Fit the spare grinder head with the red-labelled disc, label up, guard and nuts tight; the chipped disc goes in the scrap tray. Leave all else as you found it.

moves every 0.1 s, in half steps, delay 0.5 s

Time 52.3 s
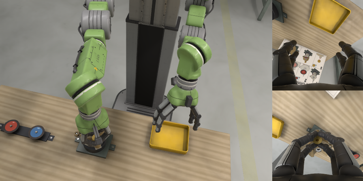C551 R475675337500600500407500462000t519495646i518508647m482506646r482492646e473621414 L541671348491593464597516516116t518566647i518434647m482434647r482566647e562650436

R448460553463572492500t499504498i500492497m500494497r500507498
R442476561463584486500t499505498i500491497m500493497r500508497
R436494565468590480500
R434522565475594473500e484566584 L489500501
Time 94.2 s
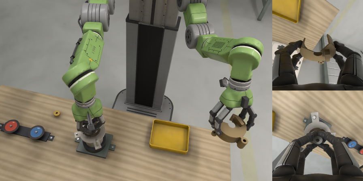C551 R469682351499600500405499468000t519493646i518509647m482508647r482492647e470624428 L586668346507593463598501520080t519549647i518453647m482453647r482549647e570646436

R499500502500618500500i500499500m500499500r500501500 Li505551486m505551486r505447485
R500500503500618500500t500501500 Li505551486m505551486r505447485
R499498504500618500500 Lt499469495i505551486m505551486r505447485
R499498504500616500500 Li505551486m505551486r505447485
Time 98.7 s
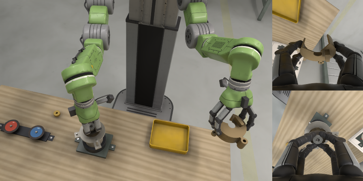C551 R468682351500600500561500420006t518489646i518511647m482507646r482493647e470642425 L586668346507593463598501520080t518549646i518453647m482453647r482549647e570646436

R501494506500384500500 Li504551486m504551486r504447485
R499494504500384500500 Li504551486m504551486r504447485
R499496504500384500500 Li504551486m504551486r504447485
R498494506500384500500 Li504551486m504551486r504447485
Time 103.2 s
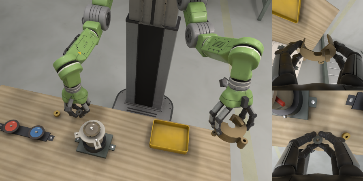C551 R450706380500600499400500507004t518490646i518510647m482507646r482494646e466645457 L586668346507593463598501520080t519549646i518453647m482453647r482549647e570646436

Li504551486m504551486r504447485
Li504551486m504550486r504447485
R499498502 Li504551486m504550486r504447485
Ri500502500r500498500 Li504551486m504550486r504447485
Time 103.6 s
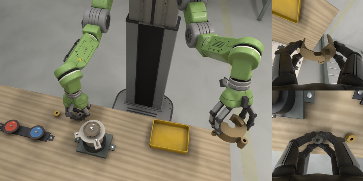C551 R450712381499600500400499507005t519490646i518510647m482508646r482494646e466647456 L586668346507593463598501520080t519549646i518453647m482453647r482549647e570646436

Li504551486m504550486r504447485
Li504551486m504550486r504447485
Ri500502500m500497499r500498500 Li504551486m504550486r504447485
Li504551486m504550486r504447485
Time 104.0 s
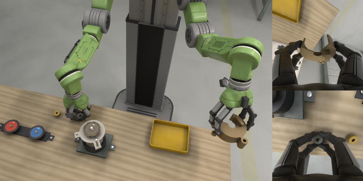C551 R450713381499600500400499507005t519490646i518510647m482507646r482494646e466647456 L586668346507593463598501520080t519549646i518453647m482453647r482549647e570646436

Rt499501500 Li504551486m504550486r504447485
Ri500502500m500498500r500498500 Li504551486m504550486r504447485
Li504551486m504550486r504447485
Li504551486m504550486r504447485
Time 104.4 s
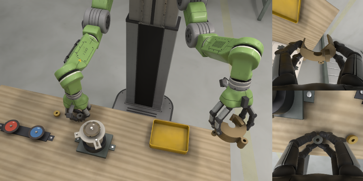C551 R449713381499600500400499507006t519491646i518513647m482507646r482492646e466647456 L586668346507593463598501520080t519549646i518453647m482453647r482549647e570646436

Li504551486m504550486r504447485
Li504551486m504550486r504447485
Li504551486m504550486r504447485
Li504551486m504550486r504447485
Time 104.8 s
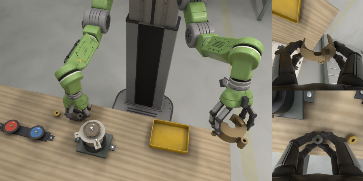C551 R449713381499600500400499507009t518490646i518515647m482507646r482490646e466647456 L586668346507593463598501520080t519549646i518453647m482453647r482549647e570646436

Rt500498500i500502500m500502500r500498500 Li504551486m504550486r504447485
Li504551486m504550486r504447485
Rt500498500 Li504551486m504550486r504447485
Rt500498500i500502500m500502500r500498500 Li504551486m504550486r504447485
Rt500498500 Li504551486m504550486r504447485
Rt500498500 Li504551486m504550486r504447485
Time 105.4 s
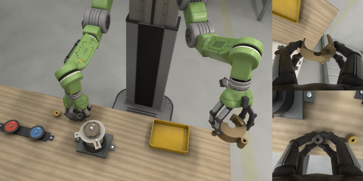C551 R449713381499600500400499507011t518489646i518516647m482508647r482489646e466647456 L586668346507593463598501520080t519549646i518453647m482453647r482549647e570646436

Rt500498500i500502500m500502500r500498500 Li504551486m504550486r504447485
Li504551486m504550486r504447485
Rt500498500 Li504551486m504550486r504447485
Ri500502500m500502500r500498500 Li504551486m504550486r504447485
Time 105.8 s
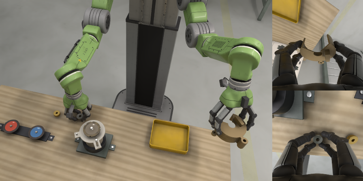C551 R449713381499600500400499507016t518486647i518518647m482511647r482487646e466647456 L586668346507593463598501520080t519549646i518453647m482453647r482549647e570646436

Rt500498500 Li504551486m504550486r504447485
Li504551486m504550486r504447485
Rt500498500i500502500m500502500r500498500 Li504551486m504550486r504447485
R500494503t500497500i500500499m500508499r500495500 Li504551486m504550486r504447485
R500482503t500492500i500505499m500513499r500490500 Li504551486m504550486r504447485
R500468500498500499500t500487500i500510500m500517500r500486500 Li504551486m504550486r504447485
R501454498496500499500t500484500i500515500m500518500r500483500 Li504551486m504550486r504447485
R505436494489500501500r500488500 Li504551486m504550486r504447485
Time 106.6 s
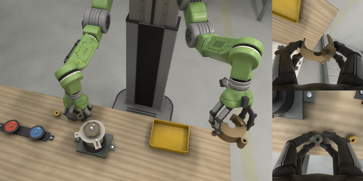C551 R449713381499600500400499507024t518482647i518522647m482514647r482483647e466647456 L586668346507593463598501520080t519549646i518453647m482453647r482549647e570646436

R513418487478500503500m500507500e509500525 Li504551486m504550486r504447485e500498500
R519406479469500504500 Li504551486m504550486r504447485
R524398473463500504500 Li504551486m504550486r504447485
R529398459463500504500 Li504551486m504550486r504447485
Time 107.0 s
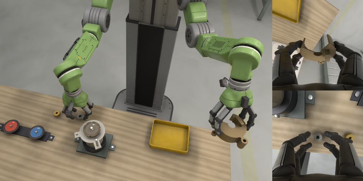C551 R450707380500600498400500507046t518469647i518530647m482531647r482469647e466645457 L586668346507593463598501520080t519549646i518453647m482453647r482549647e570646436

R539416444473500502500 Li504551486m504550486r504447485
R544438431487498497500 Li504551486m504550486r504447485
R544464425511498496500e502476400 Li504551486m504550486r504447485e500498500
R542484431531500496500 Li504551486m504550486r504447485
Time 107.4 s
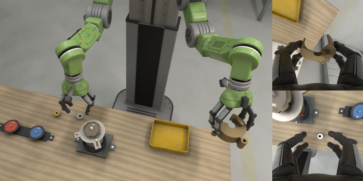C551 R453687375497597477400498507058t518463647i518537647m482537647r482463647e468644464 L586668346507593463598501520080t519549646i518453647m482453647r482549647e570645436

R534490440541500497500 Li504551486m504550486r504447485
R524494460541500497500 Li504551486m504550486r504447485
R516492477528500497500 Li504551486m504550486r504447485
R509494492517500498500 Li504551486m504550486r504447485
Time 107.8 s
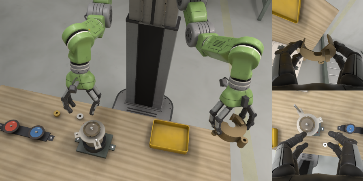C551 R463673359497596472400499507059t518463647i518537647m482537647r482463647e469641452 L586668346507593463598501520080t519549646i518453647m482453647r482549647e569645436

R502496501 Li504551486m504550486r504447485
Li504551486m504550486r504447485
R498498503 Li504551486m504550486r504447485
Li504551486m504550486r504447485
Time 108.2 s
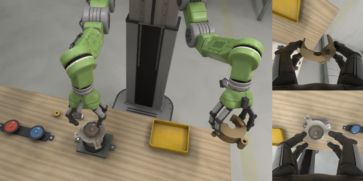C551 R468673351499600497400499507059t518463647i518537647m482537647r482463647e470627429 L586668345507593463598501520080t519549646i518453647m482453647r482549647e569645437

Li504551486m504550486r504447485
Li504551486m504550486r504447485
R499500502 Li504551486m504550486r504447485
Li504551486m504550486r504447485
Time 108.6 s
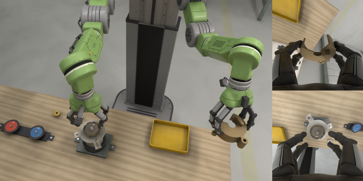C551 R469672351499600500400499507059t518463647i518537647m482537647r482463647e470625427 L586668346507593463598501520080t519549646i518453647m482453647r482549647e569645437

Li504551486m504550486r504447485
Li504551486m504550486r504447485
Li504551486m504550486r504447485
Li504551486m504550486r504447485
R499506502 Li504551486m504550486r504447485
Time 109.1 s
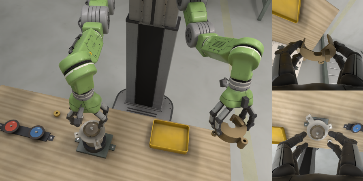C551 R469672351499600500400499507059t518463647i518537647m482537647r482463647e470625427 L586668346507593463598501520080t519549646i518453647m482453647r482549647e569645437

R499514502 Li504551486m504550486r504447485
R498524503 Li504551486m504550486r504447485
R499532504 Li504551486m504550486r504447485
R499538504 Li504551486m504550486r504447485
R500536503 Li504551486m504550486r504447485
R499526502498498499500 Li504551486m504550486r504447485
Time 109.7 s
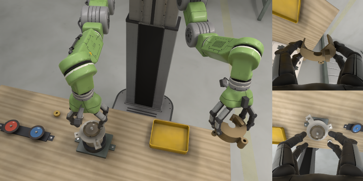C551 R469674350499600500400499507059t518463647i518537647m482537647r482463647e470626427 L586668346507593463598501520080t519549646i518453647m482453647r482549647e569645437

R498516503 Li504551486m504550486r504447485
R499508504500500500500 Li504551486m504550486r504447485
R500502503 Li504551486m504550486r504447485
Li504551486m504550486r504447485
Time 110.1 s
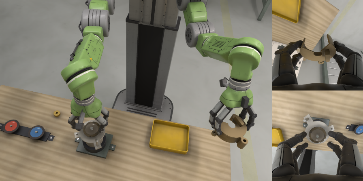C551 R469681351499600500400499507059t518463647i518537647m482537647r482463647e470631427 L586668346507593463598501520080t519549646i518453647m482453647r482549647e569645437

Li504551486m504550486r504447485
Rt500502500i500498500m500498500r500502500 Li504551486m504550486r504447485
Rt500507500i500493500m500493500r500507500 Li504551486m504550486r504447485
Rt500512500i500488500m500488500r500512500 Lt499469495i504551486m504550486r504447485
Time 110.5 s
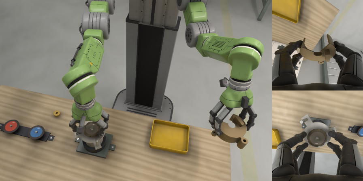C551 R469684351500600500400500506059t518463647i518537647m482537647r482463647e470632427 L586668346507593463598501520080t519549646i518453647m482453647r482549647e569645437

Rt500512500i500488500m500488500r500512500 Li504551486m504550486r504447485
Rt500502500i500498500m500498500r500502500 Li504551486m504550486r504447485
Rt500505498i500493498m500492498r500508498 Li504551486m504550486r504447485
Rt500508498i500489497m500488497r500512497 Li504551486m504550486r504447485
Rt500509498i500487497m500487497r500513497 Li504551486m504550486r504447485
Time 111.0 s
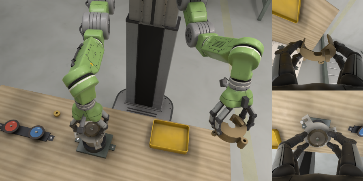C551 R469684351500600500400500506046t518469647i518531647m482531647r482469647e470632427 L586668346507593463598501520080t519549646i518453647m482453647r482549647e569645437

Rt500508498i500486496m500485496r500515496 Li504551486m504550486r504447485
Ri500485496r500516496 Li504551486m504550486r504447485
Li504551486m504550486r504447485
Li504551486m504550486r504447485
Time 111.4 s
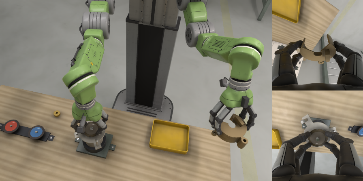C551 R469684351500600500400500506035t518476646i518527646m482528646r482472647e470632427 L586668346507593463598501520080t518549646i518453647m482453646r482549647e569645437

R499492504 Li504551486m504550486r504447485
R499480504 Li504551486m504550486r504447485
R499468502 Li504551486m504550486r504447485
R499460502 Li504551486m504550486r504447485
R502454504498500499500 Li504551486m504550486r504447485
R509456505496500499500 Li504551486m504550486r504447485
R531470509484500498500 Li504551486m504550486r504447485
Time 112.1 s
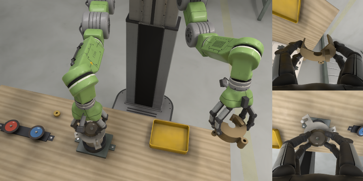C551 R469681351500600500400500506035t519476646i518527647m482527646r482472647e470631427 L586668346507593463598501520080t518549646i518453647m482453647r482549647e569645437

R557484512471500495500 Li504551486m504550486r504447485
R582496516461500492500 Li504551486m504550486r504447485
R599504520457500489500 Li504551486m504550486r504447485
R609516520465500490500e524552570 Li504551486m504550486r504447485
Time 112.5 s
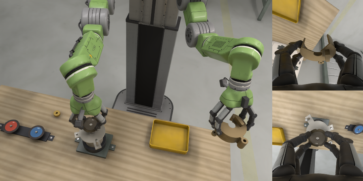C551 R469673351500600498400500506035t519476646i518527647m482527646r482472647e470627428 L586668346507593463598501520080t518549646i518453647m482453646r482549647e569645437

R609526517477498490500 Li504551486m504550486r504447485
R607536513489498489500 Li504551486m504550486r504447485
R605542512497498490500 Li504551486m504550486r504447485
R608542511508498493500 Li504551486m504550486r504447485
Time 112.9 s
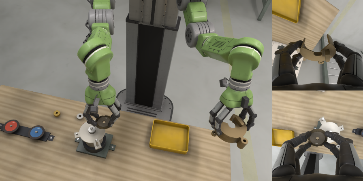C551 R486672352505596472400507506035t519476646i518527647m482527646r482472647e475639442 L586668346507593463598501520080t518549646i518453647m482453647r482549647e569645437

R607538513514498496500 Li504551486m504550486r504447485
R604532513520498500500 Li504551486m504550486r504447485
R595526511526500505500 Li504551486m504550486r504447485
R581518507525500507500 Li504551486m504550486r504447485
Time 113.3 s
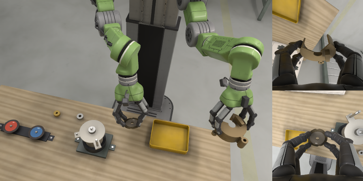C551 R510679355511592462401514504035t519476646i518527647m482527646r482472647e480645448 L586668346507593463598501520080t518549646i518453647m482453646r482549647e569645436

R563512507521498506500 Li504551486m504550486r504447485
R542506505515498504500 Li504551486m504550486r504447485
R523502506510500503500 Li504551486m504550486r504447485
R511500506 Li504551486m504550486r504447485
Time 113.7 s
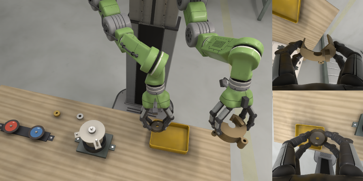C551 R532687357511597476401512505035t519476646i518527647m482527646r482472647e491642439 L586668346507593463598501520080t518549646i518453647m482453646r482549647e569645437

R502498504501500498500 Li504551486m504550486r504447485
Li504551486m504550486r504447485
Li504551486m504550486r504447485
Li504551486m504550486r504447485
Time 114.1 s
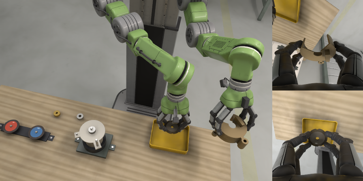C551 R543689358506599489400507506035t519476646i518527647m482527646r482472647e499636432 L586668346507593463598501520080t518549646i518453647m482453646r482549647e569645437

R499508502 Li504551486m504550486r504447485
R496520502 Li505551486m504550486r504447485
R495536503 Li505551486m504550486r504447485
R495550503 Li505551486m505550486r504447485
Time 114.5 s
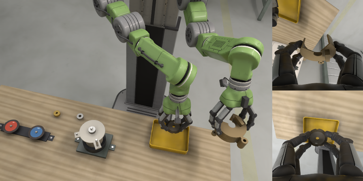C551 R543689359507599489400507506035t519476646i518527647m482527646r482472647e499635431 L586668346507593463598501520080t518549646i518453647m482453646r482549647e569645437

R496552502 Li505551486m505550486r504447485
R498546503 Li505551486m505550486r504447485
R498542503 Li505551486m505550486r504447485
R498540503 Li505551486m505550486r504447485
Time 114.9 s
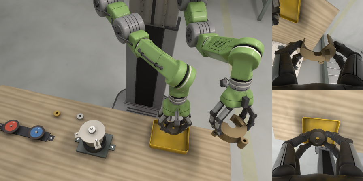C551 R543694358507599489400507506035t519476646i518527647m482527646r482472647e499637431 L586668346507593463598501520080t518549646i518453647m482453646r482549647e569645437

R498532503 Li505551486m505550486r504447485
R499522504 Li505551486m505550486r504447485
R499510502 Li505551486m505550486r504447485
R499502502 Li505551486m505550486r504447485
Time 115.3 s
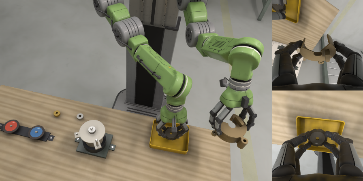C551 R543705358507599489400507506035t519476646i518527647m482527646r482472647e499641431 L586668346507593463598501520080t518549646i518453647m482453646r482549647e569645437

R499498502498500499500 Li505551486m505550486r504447485
Li505551486m505550486r504447485
Li505551486m505550486r504447485
Rt499505498i500490497m500490497r500511496 Li505551486m505550486r504447485
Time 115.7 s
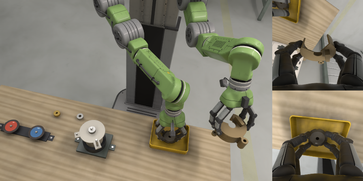C551 R543710358507599489400507506035t519476646i518527647m482527646r482472647e499643431 L586668346507593463598501520080t518549646i518453647m482453646r482549647e569645437

R498496503t499495500i500501499m500501499r500501499 Li505551486m505550486r504447485
Rt499487501i500510500m500510500r500491500 Li505551486m505550486r504447485
R498494503t500486501i500512500m500512500r500489500 Li505551486m505550486r504447485
R499486504i500511500 Li505551486m505550486r504447485
R499474504i500505500r500495500 Li505551486m505550486r504447485
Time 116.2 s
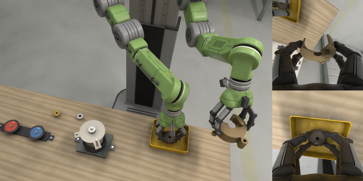C551 R543710358507599489400508506035t519476646i518527647m482527646r482472647e498643432 L586668346507593463598501520080t518549646i518453647m482453646r482549647e569645437

R496452502t500499500 Li505551486m505550486r504447485
R490428503 Li505551486m505550486r504447485
R459424506494504501500 Li505551486m505550486r504447485
R424436509487506500500 Li505551486m505550486r504447485
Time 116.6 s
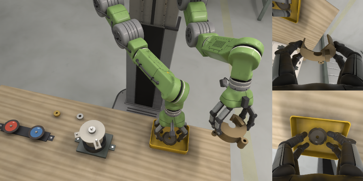C551 R543708359507599489400508506060t519462647i518538646m482537646r482462647e498643432 L586668346507593463598501520080t518549646i518453647m482453646r482549647e569645437

R402442512484508498500 Li505551486m505550486r505447485
R392442514484510498500 Li505551486m505550486r505447485
R390444513484510498500 Li505551486m505550486r505447485
R392446511484510498500 Li505551486m505550486r505447485
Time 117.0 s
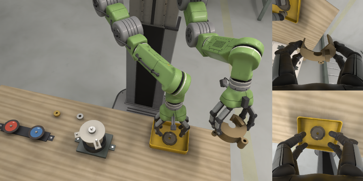C551 R539696359507599486401508507061t519461647i518538646m482538646r482461647e496641434 L586668346507593463598501520080t518549646i518453647m482453646r482549647e569645437

R392450511486510499500 Li505551486m505550486r505447485
R386458512489510501500 Li505551486m505550486r505447485
R383470512492510504500 Li505551486m505550486r505447485
R380482513493512505500 Li505551486m505550486r505447485
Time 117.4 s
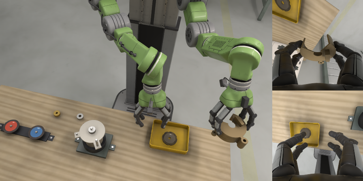C551 R518684361509596473401512512061t519461647i518538646m482538646r482461647e484644446 L586668346507593463598501520080t518549646i518453647m482453646r482549647e569645437

R379494512498512506500e474496523 Li505551486m505550486r505447485
R379502512499512507500e478492518 Li505551486m505550486r505447485e498504499
R379506512501512508500 Li505551486m505550486r505447485
R379510512501512511500 Li505551486m505550486r505447485
